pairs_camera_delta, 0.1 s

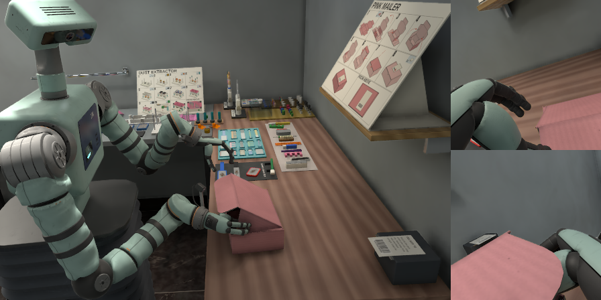R 59 211 1018, 90 17 40, 36 24 -90, 0, tips 12 32 104, 17 44 106, 4 43 104. L -8 47 1164, 36 92 12, -85 38 -36, 51, tips 12 -8 104, 17 -71 105, 3 -71 105. Base. Camera 688, -6 -92 -40

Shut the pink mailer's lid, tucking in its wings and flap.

R: position x=+0 y=+1 z=+0 rotation rx=-0.3 ry=-0.2 rz=+0.1 thumb thumb_x=+0 thumb_y=+16 thumb_z=-7 index index_x=-1 index_y=-16 index_z=-7 middle middle_x=+0 middle_y=-2 middle_z=-1 | L: position x=+12 y=+1 z=-39 rotation rx=+7.8 ry=+3.7 rz=+10.5 grip=+1 thumb thumb_x=+0 thumb_y=+0 thumb_z=+0 index index_x=+0 index_y=+0 index_z=+0 middle middle_x=+0 middle_y=+0 middle_z=+0 | base forward=+0 left=+0 turn_left=+0.0
